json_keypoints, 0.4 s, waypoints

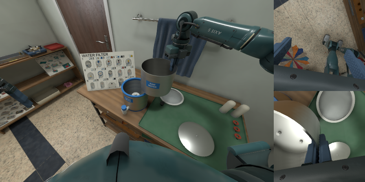R 526 -268 295, 0 -1 -100, 13 -99 1, 3. L 351 398 304, 1 0 -100, 18 -98 0, 110. Base. Head -8 45. Camera 111 -12 564, 70 -10 -70, -14 -99 0
{"right": {"points": [525.7, -266.2, 415.1, 524.6, -256.5, 295.0, 527.6, -279.0, 295.3]}, "left": {"points": [350.2, 397.6, 424.3, 362.6, 334.2, 304.0, 339.4, 462.1, 304.5]}, "base": [0.0, 0.0, 0.000], "head": [-0.140, 0.780]}

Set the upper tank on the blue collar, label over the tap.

{"right": {"points": [553.8, -169.1, 413.1, 554.2, -158.5, 293.1, 554.2, -178.9, 293.1]}, "left": {"points": [349.9, 398.7, 424.0, 361.1, 334.4, 304.2, 339.9, 462.7, 303.9]}, "base": [-0.3, -0.2, 0.000], "head": [-0.139, 0.780]}
